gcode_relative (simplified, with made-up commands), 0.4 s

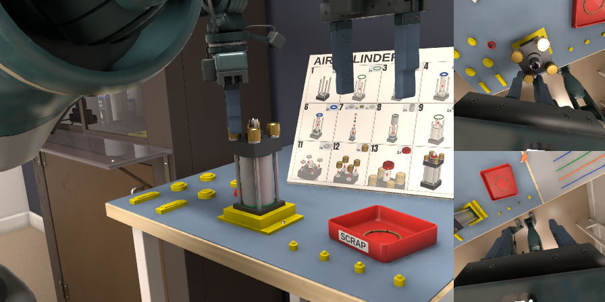R 361 -247 251, 1 0 -100, -23 -97 0, 78. L 425 52 173, 1 0 -100, -62 -78 -1, 25. Base. Camera -113 -530 310, 65 73 -22, 73 -67 -8

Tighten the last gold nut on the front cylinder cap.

T2 G91 G1 X0.0 Y-0.2 Z2.0 A0.0 B0.0 C3.9 S35.0
